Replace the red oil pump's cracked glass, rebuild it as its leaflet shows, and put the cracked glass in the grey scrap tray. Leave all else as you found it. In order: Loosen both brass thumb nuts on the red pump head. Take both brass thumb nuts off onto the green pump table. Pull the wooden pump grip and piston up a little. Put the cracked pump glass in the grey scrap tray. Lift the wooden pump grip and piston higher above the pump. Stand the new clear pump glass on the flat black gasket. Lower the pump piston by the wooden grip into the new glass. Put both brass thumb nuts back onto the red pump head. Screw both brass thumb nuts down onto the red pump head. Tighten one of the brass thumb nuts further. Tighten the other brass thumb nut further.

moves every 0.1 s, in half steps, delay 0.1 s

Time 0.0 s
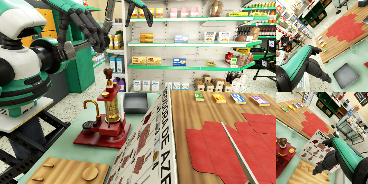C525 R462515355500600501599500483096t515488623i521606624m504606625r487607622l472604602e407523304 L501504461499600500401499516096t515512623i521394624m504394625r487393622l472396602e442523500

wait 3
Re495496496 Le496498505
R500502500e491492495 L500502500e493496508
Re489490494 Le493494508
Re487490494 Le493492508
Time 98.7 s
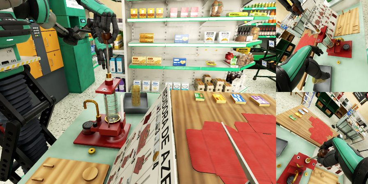C525 R472515395500600501597500477017t515529624i523560625m507562625r490543556l478542551e411496329 L453551447500600500449500586076t515499624i524408626m506408625r490459566l479461560e386522527

R497508501
R498508499
R499510497
R499512497
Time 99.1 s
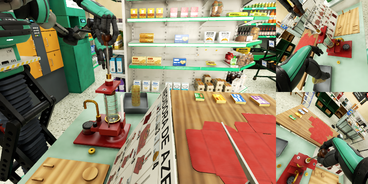C525 R472517396500600501597500477016t515530624i523560625m507562625r490543556l478542551e411497329 L453551447500600500449500586076t515499624i524408626m506408625r490459566l479461560e386522527

R499516497
R499518496
Rt501511497i500494498m499496499
hold
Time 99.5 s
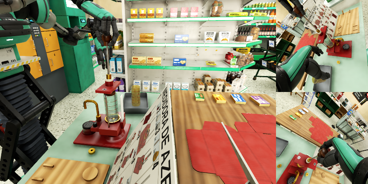C525 R472518396501600501597500477016t517530624i524560625m506561625r490543556l478542551e411498329 L453551447500600500449500586076t515499624i524408626m506408625r490459566l479461560e386522527

hold
R500502494t498510498
R500494494
R501488496
R501482498
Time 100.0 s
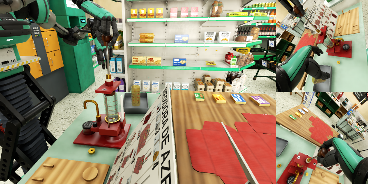C525 R472517396500600501597500477016t516530624i524560625m506562625r490543556l478542551e411497329 L453551447500600500449500586076t515499624i524408626m506408625r490459566l479461560e386522527

R500478500
R498478499
R497484501
hold
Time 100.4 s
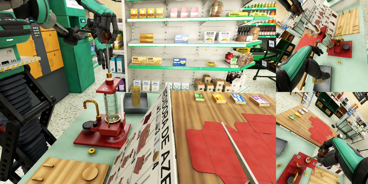C525 R472514395500600501597500477016t515530624i524560625m506562625r490543556l478542551e412496330 L453551447500600500449500586076t515499624i524408626m506408625r490459566l479461560e386522527

hold
hold
Rt501511497
hold
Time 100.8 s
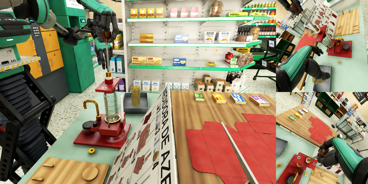C525 R472514395500600501597500477016t515530624i524560625m506562625r490543556l478542551e412496330 L453551447500600500449500586076t515499624i524408626m506408625r490459566l479461560e386522527

R500498500
hold
R501500498
hold
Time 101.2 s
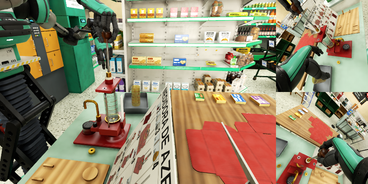C525 R472514395500600501597500477016t515530624i524560625m506562625r490543556l478542551e411496330 L453551447500600500449500586076t515499624i524408626m506408625r490459566l479461560e386522527

R500500500
R500502500
R500504500
R498506499
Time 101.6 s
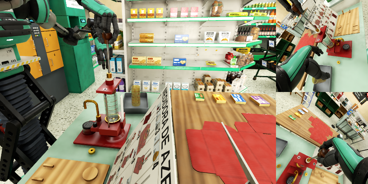C525 R473516395500600501597500477016t515530624i524560625m506562625r490543556l478542551e411497330 L453551447500600500449500586076t515499624i524408626m506408625r490459566l479461560e386522527

R498508499
R498510499
R500510500
R500514500
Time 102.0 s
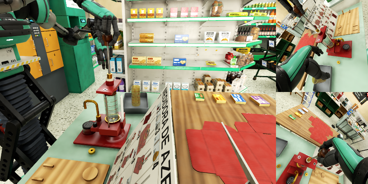C525 R473517395500600501597500477016t515530624i524560625m506562625r490543556l478542551e411498329 L453551447500600500449500586076t515499624i524408626m506408625r490459566l479461560e386522527

R500514500
R497510501
R497504501
hold
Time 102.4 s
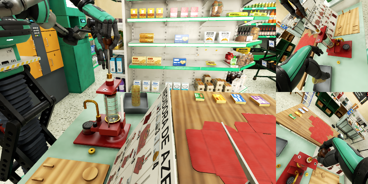C525 R473520395500600501597500477016t515530624i524560625m506562625r490543556l478542551e410499329 L453551447500600500449500586076t515499624i524408626m506408625r490459566l479461560e386522527

hold
R500490500
R500482500
R500478500
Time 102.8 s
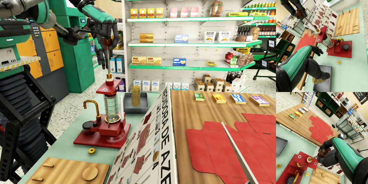C525 R473519395500600501597500477016t515530624i524560625m506562625r490543556l478542551e411499329 L453551447500600500449500586076t515499624i524408626m506408625r490459566l479461560e386522527

R498478499
R498480499e504484501
R500480500
R500484500
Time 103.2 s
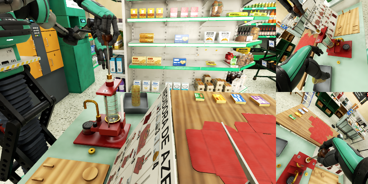C525 R473516395500600501597500477016t515530624i524560625m506562625r490543556l478542551e411496329 L453551447500600500449500586076t515499624i524408626m506408625r490459566l479461560e386522527

hold
hold
Rt502511497i498494498
hold
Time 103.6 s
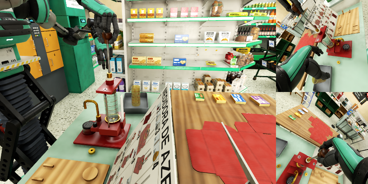C525 R473515395500600501597500477016t515530624i524560625m506562625r490543556l478542551e411496329 L453551447500600500449500586076t515499624i524408626m506408625r490459566l479461560e386522527

hold
hold
hold
R497496501500498500500
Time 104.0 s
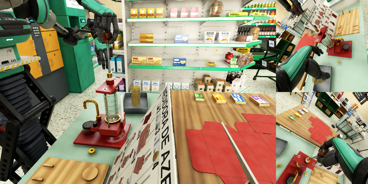C525 R473515395500600501597500477016t516530624i523560625m506562625r490543556l478542551e411496329 L453551447500600500449500586076t515499624i524408626m506408625r490459566l479461560e386522527

hold
R498496499500498500500
R498494499500498500500
R497498501
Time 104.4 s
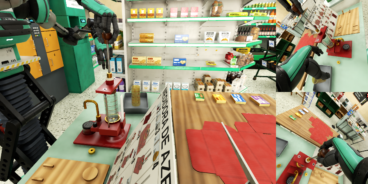C525 R473515395500600501598500478016t516530624i523560625m506562625r490543556l478542551e411496329 L453551447500600500449500586076t515499624i524408626m506408625r490459566l479461560e386522527

R497502501
R498508499
R498508499t500511497i499494498
R498510499
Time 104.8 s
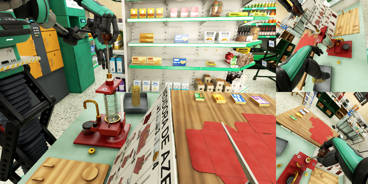C525 R472516395500600501598500479016t516530624i523560625m506562625r490543556l478542551e411497329 L453551447500600500449500586076t515499624i524408626m506408625r490459566l479461560e386522527

R500510500
R500512500
R500512500
hold
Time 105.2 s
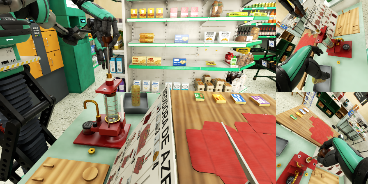C525 R472519395500600501598500479016t516530624i523560625m506562625r490543556l478542551e410498329 L453551447500600500449500586076t515499624i524408626m506408625r490459566l479461560e386522527

R498502499
hold
hold
R500496500
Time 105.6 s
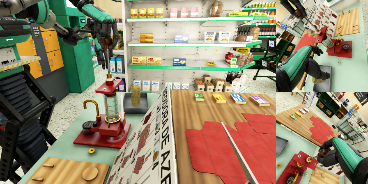C525 R472520395500600501598500478016t516530624i523560625m506562625r490543556l478542551e410499329 L453551447500600500449500586076t515499624i524408626m506408625r490459566l479461560e386522527

R500490500
R500482500
R500478500
R498478499
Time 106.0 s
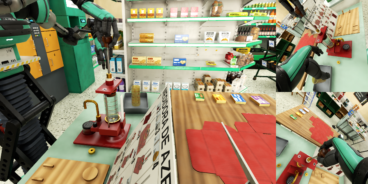C525 R472517395500600501598500478016t516530624i523560625m506562625r490543556l478542551e411497329 L453551447500600500449500586076t515499624i524408626m506408625r490459566l479461560e386522527

R498480499
R500482500
R500486500t499510497
hold
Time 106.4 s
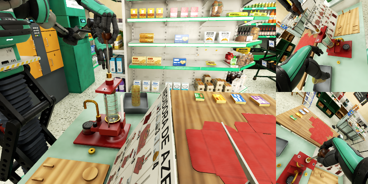C525 R472515395500600501598500478016t515530624i523560625m506562625r490543556l478542551e411496329 L453551447500600500449500586076t515499624i524408626m506408625r490459566l479461560e386522527

hold
hold
hold
R497496501500498500500
